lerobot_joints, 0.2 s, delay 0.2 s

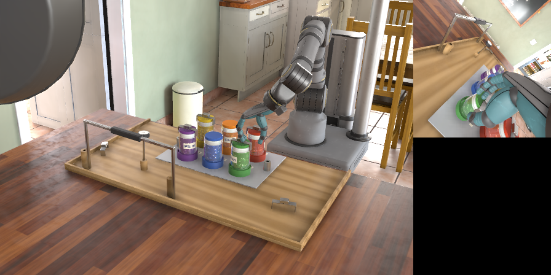R joints -17 14 -6 93 -36 80 106, 477 -21 145, 2 1 -100, 6 -100 -1, 36, tips 12 15 104, 20 63 105, 5 63 105. Torso joints 534. Base. Camera 1581 474 705, -78 -46 -42, -51 86 2
{"j1.pos": -17.1, "j2.pos": 14.2, "j3.pos": -6.4, "j4.pos": 93.0, "j5.pos": -35.5, "j6.pos": 79.7, "j7.pos": 106.4, "grip.pos": 44, "thumb_x.pos": 12.5, "thumb_y.pos": 15.3, "thumb_z.pos": 104.2, "index_x.pos": 20.5, "index_y.pos": 63.4, "index_z.pos": 105.0, "middle_x.pos": 5.2, "middle_y.pos": 63.5, "middle_z.pos": 104.8, "t1.pos": 533.6, "forward.pos": 0.0, "left.pos": 0.0, "turn_left.pos": 0.0}

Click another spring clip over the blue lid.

{"j1.pos": -23.0, "j2.pos": 31.7, "j3.pos": -2.4, "j4.pos": 74.1, "j5.pos": -35.1, "j6.pos": 83.1, "j7.pos": 108.1, "grip.pos": 45, "thumb_x.pos": 12.6, "thumb_y.pos": 14.9, "thumb_z.pos": 104.2, "index_x.pos": 20.4, "index_y.pos": 63.6, "index_z.pos": 105.0, "middle_x.pos": 5.1, "middle_y.pos": 62.8, "middle_z.pos": 104.7, "t1.pos": 533.6, "forward.pos": 0.0, "left.pos": 0.1, "turn_left.pos": 0.0}
